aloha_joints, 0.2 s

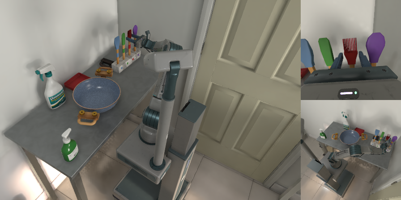R joints 80 39 33 92 99 51 -136, 581 -461 216, 100 2 0, 2 -100 0, 50. Torso joints 509. Base. Camera -353 765 1108, 36 -61 -71, -83 -56 6
[1.396, 0.688, 0.579, 1.599, 1.722, 0.882, -2.372, 0.45, 0.509, 0.000, 0.000, 0.000]

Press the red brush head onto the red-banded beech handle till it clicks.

[1.394, 0.685, 0.579, 1.592, 1.718, 0.881, -2.358, 0.50, 0.509, 0.000, 0.000, 0.000]
